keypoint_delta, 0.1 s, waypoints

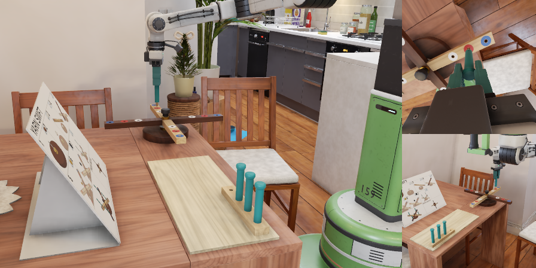R -166 309 1534, 0 100 0, -4 0 100, 22. Base. Camera 485, 1 32 95, 100 -2 0

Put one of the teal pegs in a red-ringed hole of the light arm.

R498513502501500509502499493 B501499500
